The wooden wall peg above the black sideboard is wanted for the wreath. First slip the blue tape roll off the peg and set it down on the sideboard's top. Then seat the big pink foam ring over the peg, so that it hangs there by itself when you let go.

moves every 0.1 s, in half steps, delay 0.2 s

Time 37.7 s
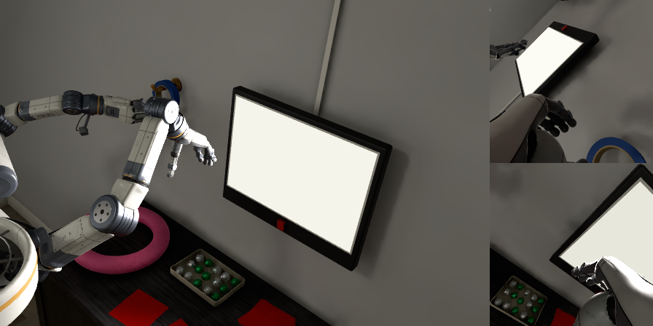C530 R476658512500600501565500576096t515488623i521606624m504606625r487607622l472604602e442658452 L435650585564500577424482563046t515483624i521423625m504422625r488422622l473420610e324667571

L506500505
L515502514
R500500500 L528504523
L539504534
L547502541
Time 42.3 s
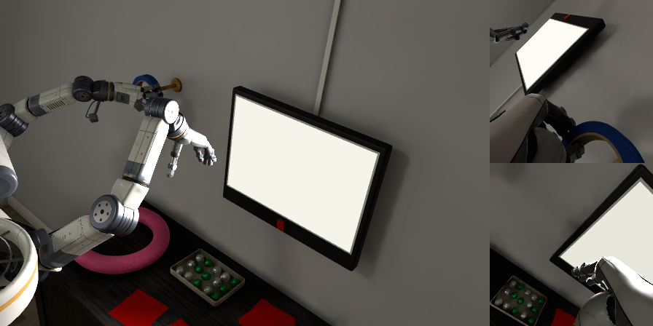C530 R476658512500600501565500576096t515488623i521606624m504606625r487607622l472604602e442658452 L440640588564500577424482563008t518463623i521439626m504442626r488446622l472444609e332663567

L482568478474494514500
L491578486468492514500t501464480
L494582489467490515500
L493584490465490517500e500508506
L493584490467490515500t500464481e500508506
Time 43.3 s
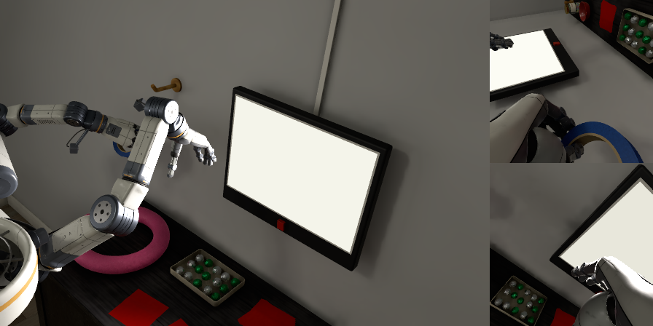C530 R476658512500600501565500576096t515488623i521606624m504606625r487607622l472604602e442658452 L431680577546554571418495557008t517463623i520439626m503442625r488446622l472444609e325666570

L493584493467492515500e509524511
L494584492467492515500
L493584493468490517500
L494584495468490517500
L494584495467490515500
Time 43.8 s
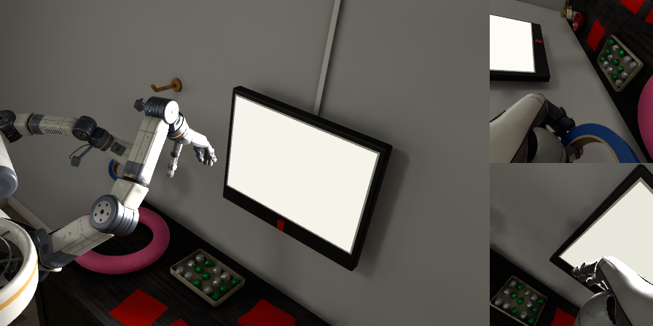C530 R476658512500600501565500576096t515488623i521606624m504606625r487607622l472604602e442658452 L428705574530579553413500550008t515463623i520439625m503441625r488446622l472444609e328673574

L493586493467490515500e512538511
L491586495469492515500e512534508
L494586495468492517500t500465481m502516492
L494588495467490515500r500503498
L493586496471490514500
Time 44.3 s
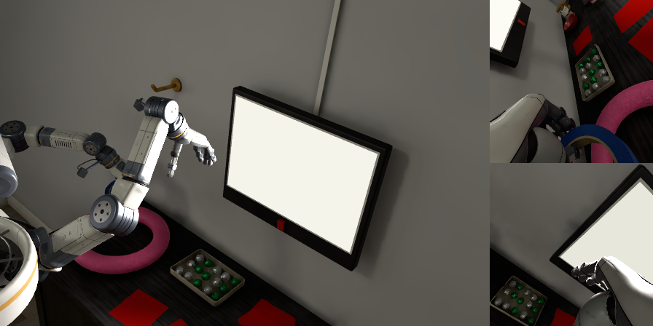C530 R476658512500600501565500576096t515488623i521606624m504606625r487607622l472604602e442658452 L426729572514595527409501542008t515463623i520439625m503441625r487446622l472444609e331683577

L494588497476492511500
L497590497482496508500r501504498e513548501
L497590497489498506500e511544500
L497582500494498503500e510540498
L497572500
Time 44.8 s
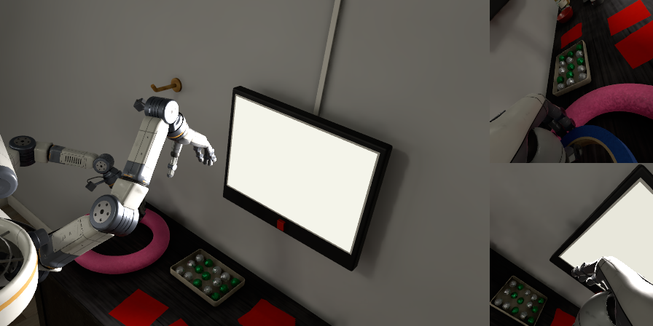C530 R476658512500600501565500576096t515488623i521606624m504606625r487607622l472604602e442658452 L424754570501600502406500535008t514463623i520439625m503441625r487447621l472444609e335697578

L500550500
L500530500
L500512500
hold
hold
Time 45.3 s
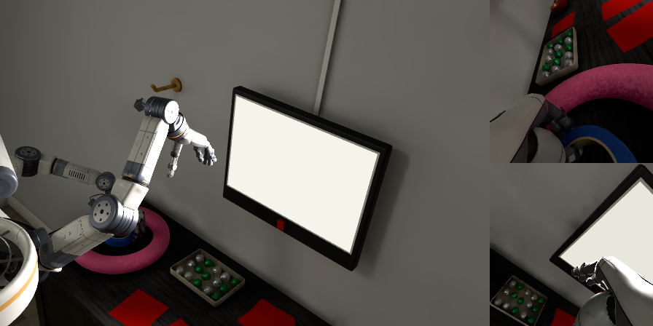C530 R476658512500600501565500576096t515488623i521606624m504606625r487607622l472604602e442658452 L424770569500600500406500534008t514463623i520439625m503441625r488447621l472444609e336706578

hold
Lm502517491
L500506500501500499500
L499516501498500496500
L497526500497500494500
L499530501498500493500
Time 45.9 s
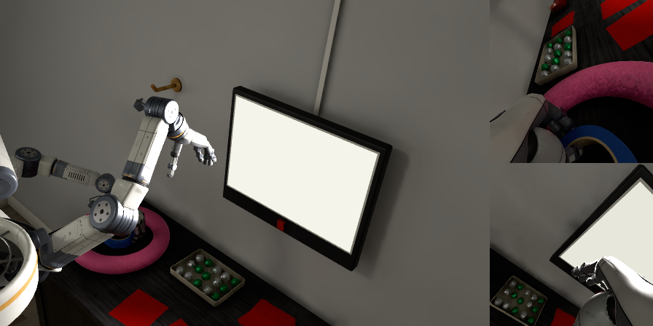C530 R476658512500600501565500576096t515488623i521606624m504606625r487607622l472604602e442658452 L424771569501600500406500534008t514463623i520440625m502442625r488447621l472444609e336706578

L500526500497500494500
L500518500
hold
L500502500
Li500526488m504517491r500502499
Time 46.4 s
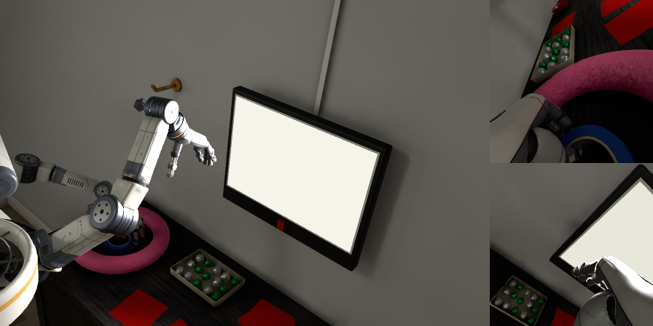C530 R476658512500600501565500576096t515488623i521606624m504606625r487607622l472604602e442658452 L424778569505600497406506534008t514463623i520440625m501442625r488448621l472444609e335712577

hold
Lm501516491
Lt499479492i500512495m496509496r500501500
Lt501498500i499498501m497502500r500501500
Lt501501500i500496500m499498500r500499500l500498500
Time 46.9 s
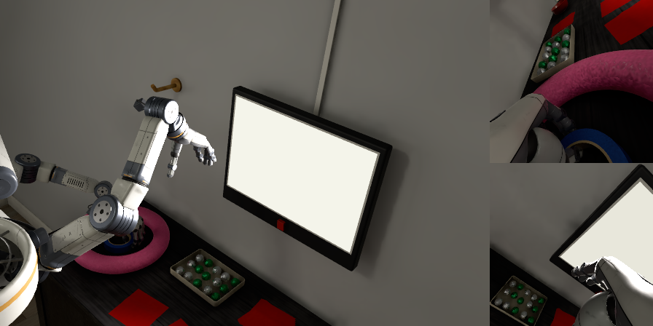C530 R476658512500600501565500576096t515488623i521606624m504606625r487607622l472604602e442658452 L424778569505600498406505534009t513465624i520442625m508441625r487447621l472444609e335712577

Lt501502500i499494500m500496500r500496500l500495500
Lt501507499i500491499m499492499r500490500l500488500
Lt501508500i501494500m499492500r501490499
Lt501506500i501498500m499496500r501491500l500492500
Lt500501500
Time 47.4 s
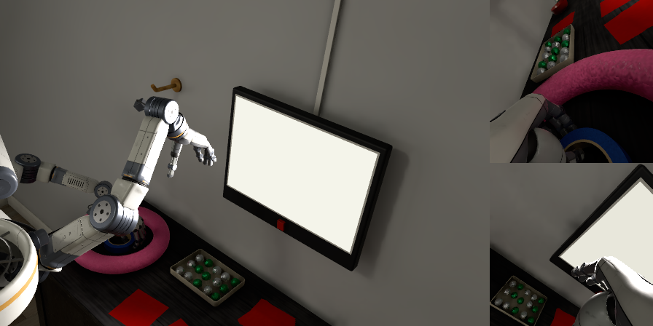C530 R476658512500600501565500576096t515488623i521606624m504606625r487607622l472604602e442658452 L424778569505600498406505534022t514471624i520433625m505435625r487439621l472436609e335712577

Lm500501500
Lt500500501m500501500
hold
Lt501500501
hold
L500496500t501513500i500488500m500487500r500488500l501490500
L500484500t501529499i500476501m500481501r500481501l500477499
L500460500501500499500t500528499i500475500m500476500r500475500l499476498
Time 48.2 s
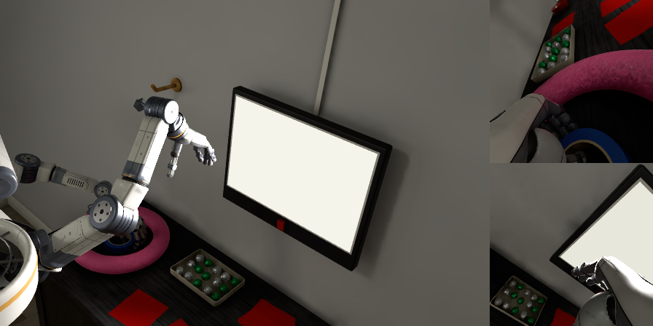C530 R476658512500600501565500576096t515488623i521606624m504606625r487607622l472604602e442658452 L424778569505600498406506534026t515474625i521433625m504433625r488433621l472431609e335712577

L500436500t499516499m500483499l500485497e493458507
L508424497t499504499m500491499r500491499
L520422494t500499500
L542438487500500503500
L566462480502500504500
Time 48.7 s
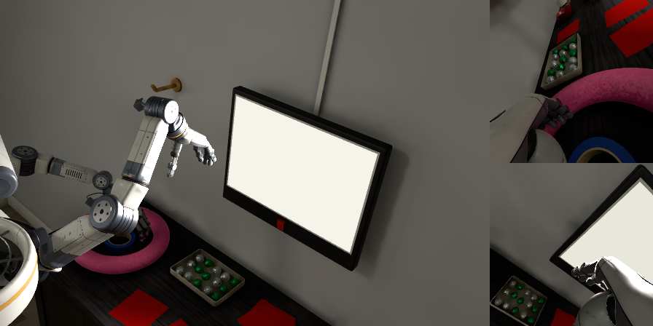C530 R476658512500600501565500576096t515488623i521606624m504606625r487607622l472604602e442658452 L424765569506600498406506534082t515502624i521405625m504405625r488405622l472404607e334704578

L580484473503500506500
L580498473503500506500
L569504477502500504500e576502457
L548504484
L524502492
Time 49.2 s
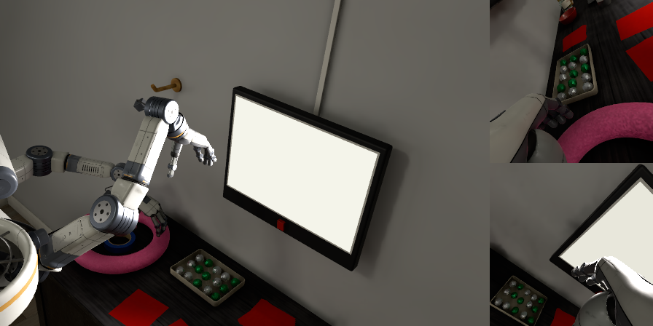C530 R476658512500600500565500576096t515488623i521606624m504606625r487607622l472604602e442658452 L441756564501600500406501534081t515501624i521405625m504405625r488404622l472404606e352701571

L508502497
L501500501
hold
L500500500501500501500
hold
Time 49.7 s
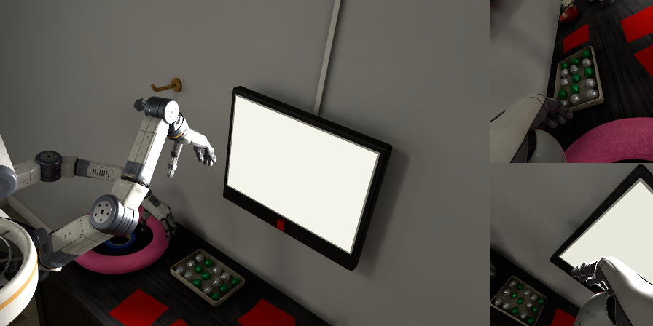C530 R476658512500600501565500576096t515488623i521606624m504606625r487607622l472604602e442658452 L448757561500600500406500534081t515501624i521405625m504405625r488404622l472404606e359701567

L500500500500500500500
L500504500
L500514500
L500530500
L500546497
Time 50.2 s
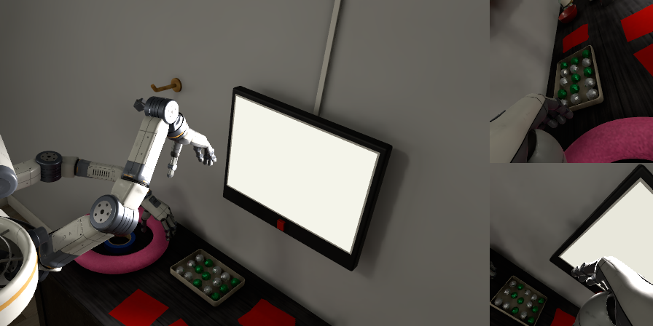C530 R476658512500600501565500576096t515488623i521606624m504606625r487607622l472604602e442658452 L447757561500600500406500534081t515501624i521405625m504405625r488404622l472404606e359701567

L500552497t500496500i500502500m500501500r500505500l500504502
L499552499t500490501i500505501m500503500
L499542501t500496500i500502500m500502500
L500528500t500490500i500506500m500504500
L500514500t500498500i500501500m500501500
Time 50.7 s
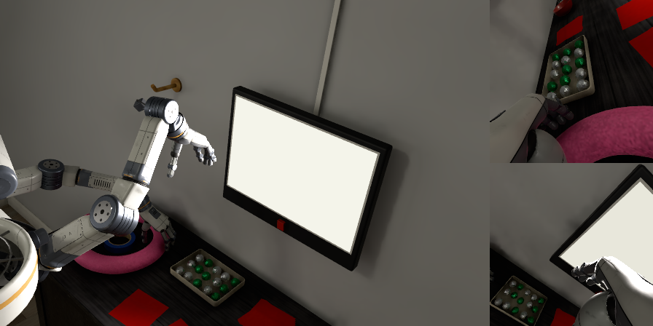C530 R476658512500600501565500576096t515488623i521606624m504606625r487607622l472604602e442658452 L447770561500600500406500534073t515495625i521408626m504407625r488409622l472407608e360708565

Lt500503500m500502500
hold
Lt500495500i500505500m500506500r500506500l500505501
Lt500489500i500511500m500512500r500512500l500511501
Li500510500m500512500r500512500l500513500
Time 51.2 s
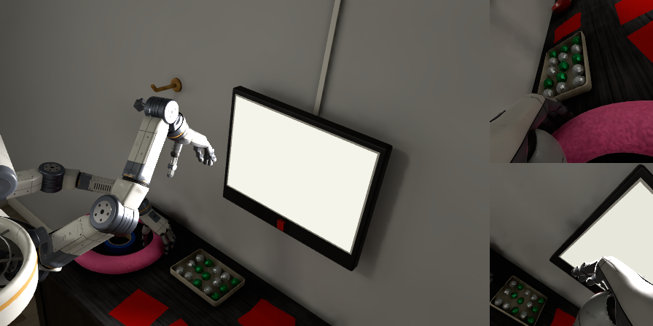C530 R476658512500600501565500576096t515488623i521606624m504606625r487607622l472604602e442658452 L447772561500600500406500534070t515495625i521410626m504410625r488410622l472408608e360711565

Lt500490500i500511500m500512500r500512500l500511500
Lt500496500i500500499m500499500r499500500l500499500
Lt500487498i500501499m500499499r500500499l500497500
Lt501478497i500505500m500500499r500499500
Li500508500m500504499r500502500l500499500
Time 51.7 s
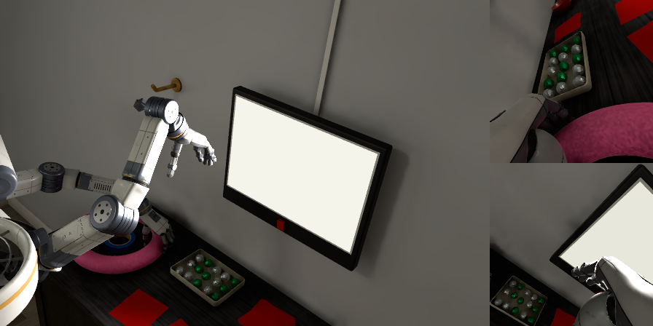C530 R476658512500600501565500576096t515488623i521606624m504606625r487607622l472604602e442658452 L447772561500600500406500534056t515490625i521420626m504420626r487421622l472423609e360711565

Lt500480497i500513499m500509499l500502500
Ll500503500
hold
Lr501503499
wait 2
L500492500
L500480500
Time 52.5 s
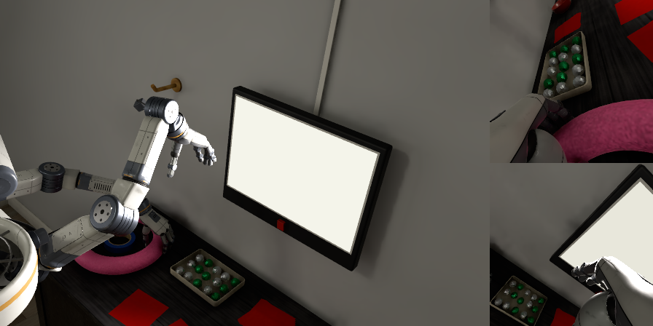C530 R476658512500600501565500576096t515488623i521606624m504606625r487607622l472604602e442658452 L447772561500600500406500534052t516486625i521418625m504419625r488420621l472422609e360711565

L501460501e500470506
L501442501501500499500
L501424501507500496500
L502414504512500490500
L503406506518498484500
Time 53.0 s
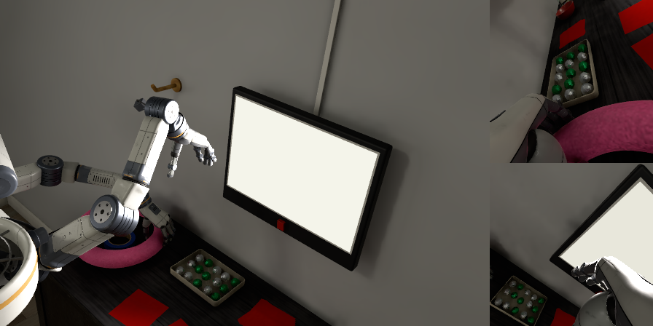C530 R476658512500600501565500576096t515488623i521606624m504606625r487607622l472604602e442658452 L448764561501600500406501534051t515485625i521419625m504420625r488420621l472422609e359705566

L504404504522498479500e471432514
L504402504525498479500e472428507
L504404504526498478500e475432501
L503404503526500478500e472436498
L501404501526500478500e472440495
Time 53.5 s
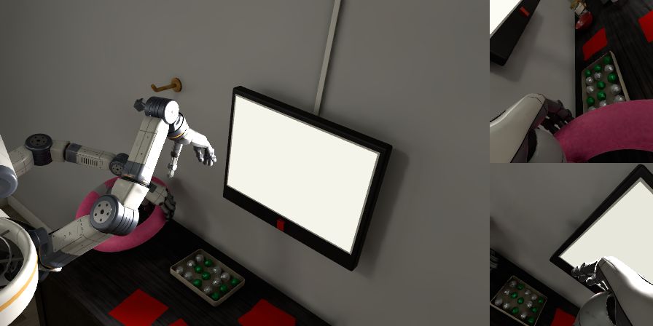C530 R476658512500600501565500576096t515488623i521606624m504606625r487607622l472604602e442658452 L449736563518596521406511533050t515484624i521420625m504420625r488420621l472422609e352689570

L500406503526498475500e474446492
L501408501526498475500e474450490
L501406501528500476500e477456489
L500410500526500478500r500502500e480462489
L500410500526498478500t500480496i500512499m500508499l500503500e480468489
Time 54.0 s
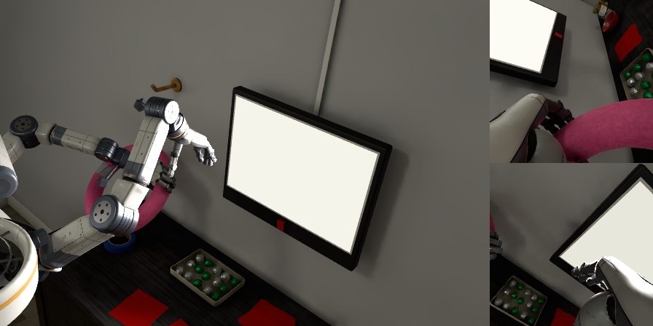C530 R476658512500600500565500576096t515488623i521606624m504606625r487607622l472604602e442658452 L450710565539581544410523537049t516484624i521420625m504420625r488421621l472422609e344673569

L500410500528498476500e483474492
L500410500528498476500e484478493
L499412499528498476500e484482493
L499416499526498475500e489488495
L497416497526498475500t499480496m501507498r500502500e490490496
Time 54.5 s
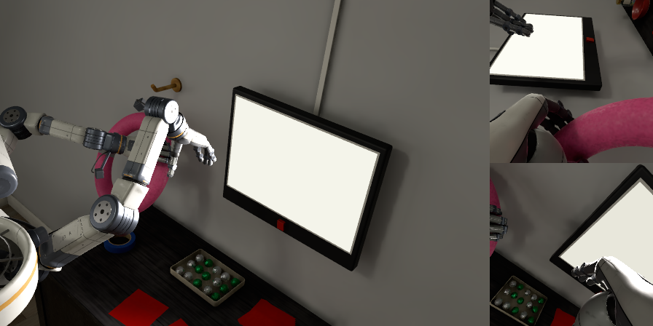C530 R476658512500600501565500576096t515488623i521606624m504606625r487607622l472604602e442658452 L451684566554557562416533543047t516483624i521421625m504421625r488422621l472425609e340664566

L496416499528498476500e493492496
L497418500528498476500e494494497
L499422499528498476500e499496499
L499420499528500476500e501498499
L499430499525500479500e503500500
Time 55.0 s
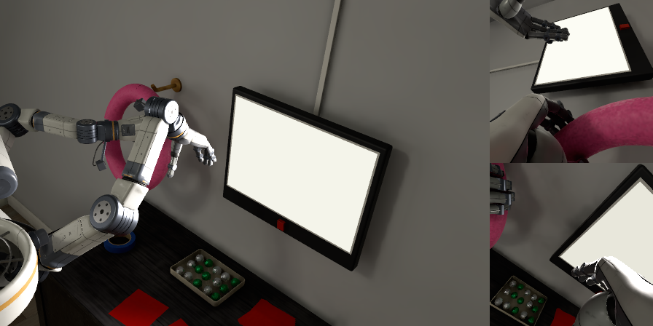C530 R476658512500600500565500576096t515488623i521606624m504606625r487607622l472604602e442658452 L450660566562526574423540550046t516483624i521421626m504422625r488423621l472425609e337662565

L499444499519498482500e504500498
L500460497515498487500
L500476500510500493500
L500490500
L500498500501500499500
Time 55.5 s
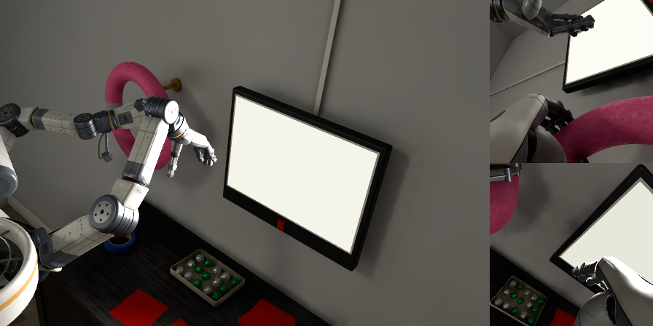C530 R476658512500600501565500576096t515488623i521606624m504606625r487607622l472604602e442658452 L450644565564501577430542557045t516482624i521422626m504422625r488423621l472425609e338662565

hold
hold
L506500508t498482496i500511498r500502500
L513498518
L525498532
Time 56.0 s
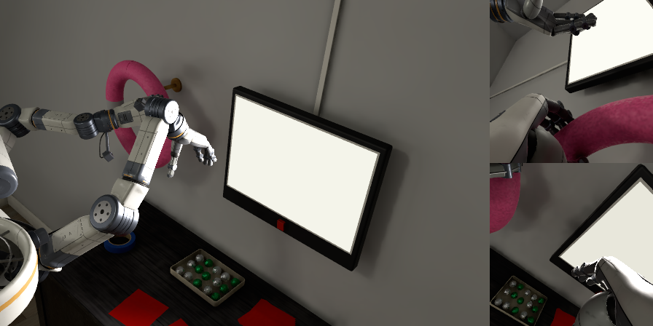C530 R476658512500600501565500576096t515488623i521606624m504606625r487607622l472604602e442658452 L450643565564500577430542558044t516481624i521422626m504422625r488423621l472425609e338662565

L535498547
L546498559
L553496566
L550500566
L547506561
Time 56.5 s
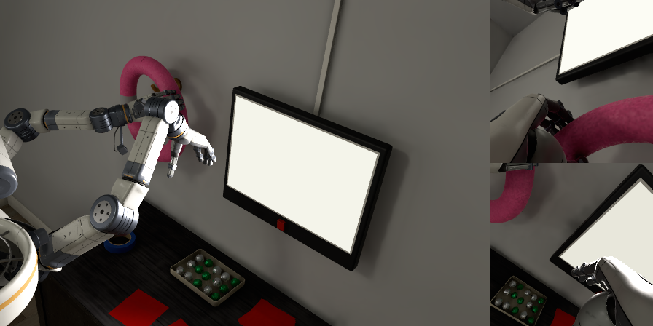C530 R476658512500600500565500576096t515488623i521606624m504606625r487607622l472604602e442658452 L460642577564500577430542558043t516481624i521422625m504423625r488424621l472425609e344665564

L537516548
L525524532
L513532518
L506536508
L502532504
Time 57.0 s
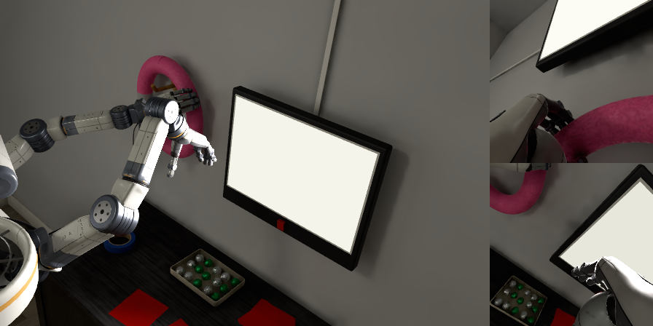C530 R476658512500600501565500576096t515488623i521606624m504606625r487607622l472604602e442658452 L470646590564500577430542558043t516480624i521423625m504423625r488424621l472425609e356671560

L501524501
L500514500501500501500t498484497m500506499r500502500
hold
L500502500
hold
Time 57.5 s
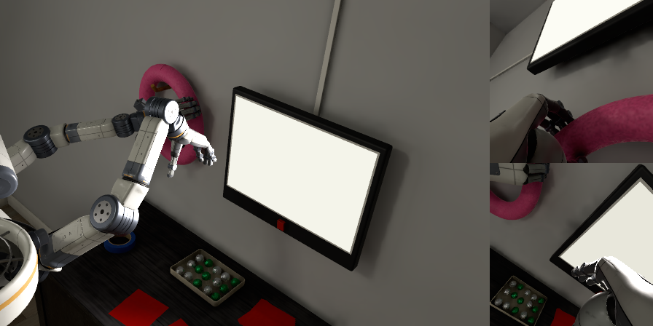C530 R476658512500600501565500576096t515488623i521606624m504606625r487607622l472604602e442658452 L470653591564500577430542558042t516480624i521423625m504423625r488424621l472425609e357678564

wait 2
Lt499492499i500505500m500503500
Lt500501500i500499500m500499500r500499500
Lt500502500i500498500m500498500r500497500l500498500
Lt499504500i500496500m500496500r500495500l500495500
Lt499512500i500490500m500490500r500490500l500487500
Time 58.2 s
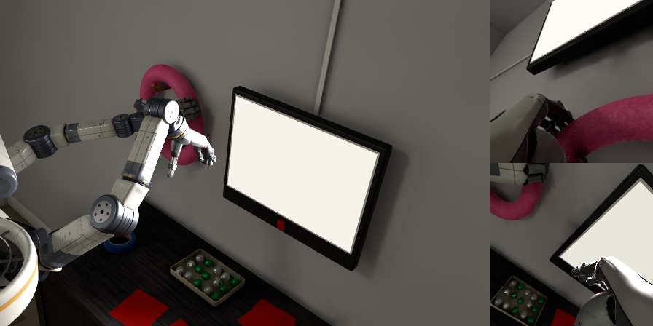C530 R476658512500600501565500576096t515488623i521606624m504606625r487607622l472604602e442658452 L470653591564500577430542558043t516481624i521423625m504424625r488425621l472425609e357678564

Lt499521500i500481500m500482500r500482500l501482498
Lt500517500i500486500
Li500494500r500491500
Ll500496498
hold
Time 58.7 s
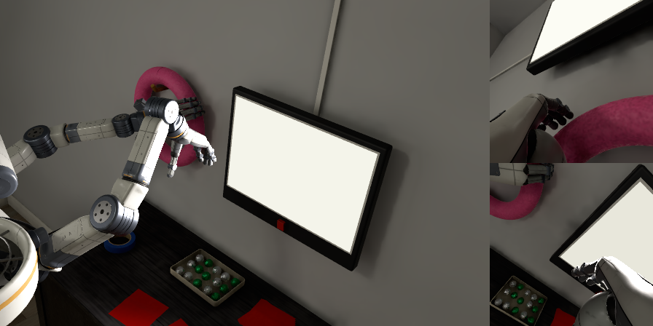C530 R476658512500600501565500576096t515488623i521606624m504606625r487607622l472604602e442658452 L470653591564500577430542558080t515500625i521404625m504406625r488406622l473406608e357678564

hold
Ll500500501
Ll499500500
hold
Ll500499500
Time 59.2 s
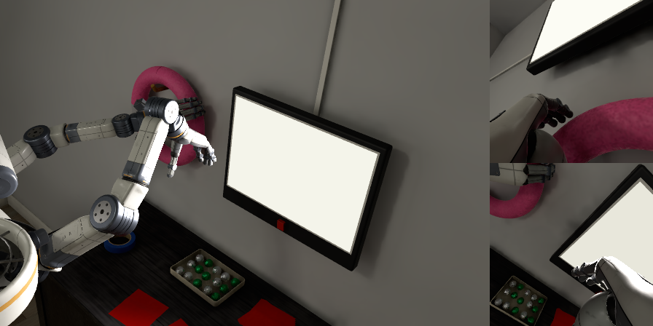C530 R476658512500600501565500576096t515488623i521606624m504606625r487607622l472604602e442658452 L470653591564500577430542558084t515503624i521404626m504404625r488403622l473403606e357678564

hold
hold
hold
L499500499
hold
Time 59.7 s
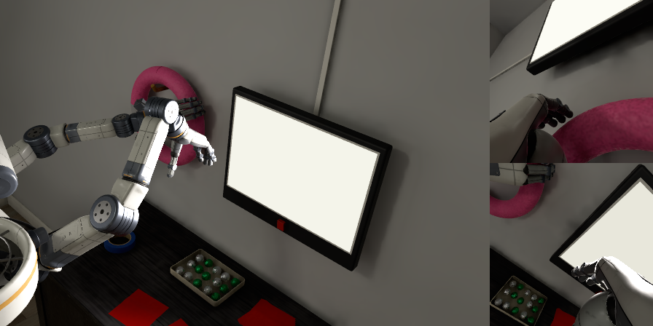C530 R476658512500600501565500576096t515488623i521606624m504606625r487607622l472604602e442658452 L470653591564500577430542558084t515503624i521404626m504404625r488403622l472403606e357678564

L493500493
L487500485
L475498471e472490515
L465498456e461486518
L453500442e454486520
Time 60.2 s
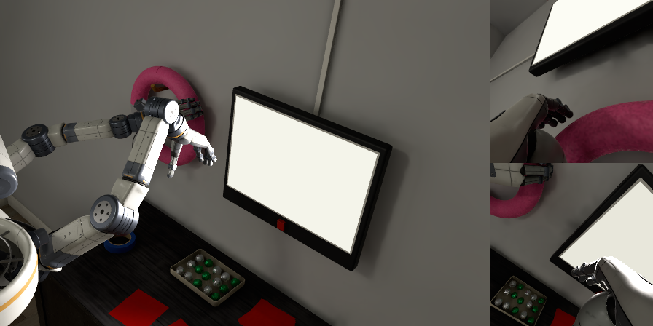C530 R476658512500600501565500576096t515488623i521606624m504606625r487607622l472604602e442658452 L468653588564500577430542558084t515503624i521404626m504404625r488403622l472403606e355677565

L443500430499500499500e452484518
L440500427
L441500431
L453500445
L471498464
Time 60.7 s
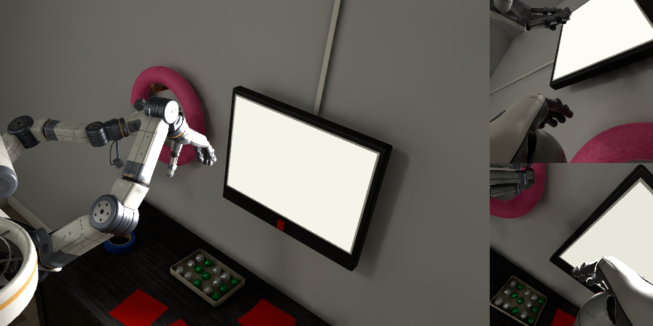C530 R476658512500600501565500576096t515488623i521606624m504606625r487607622l472604602e442658452 L454653571564500577431542558084t515503624i521404626m504404625r488403622l472403606e343674570

L485500481
hold
L500500497
hold
hold
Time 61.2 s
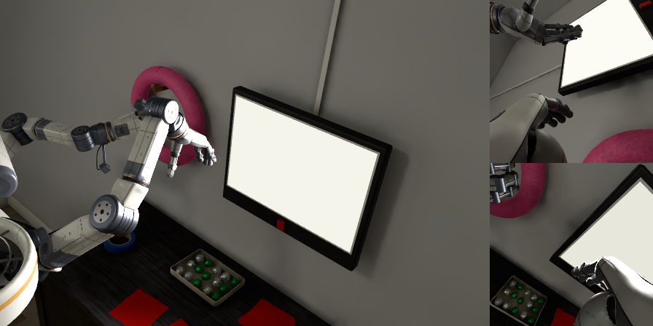C530 R476658512500600501565500576096t515488623i521606624m504606625r487607622l472604602e442658452 L448653564564500577430542558084t515503624i521404626m504404625r488403622l472403606e338672571

hold
hold
hold
hold
hold
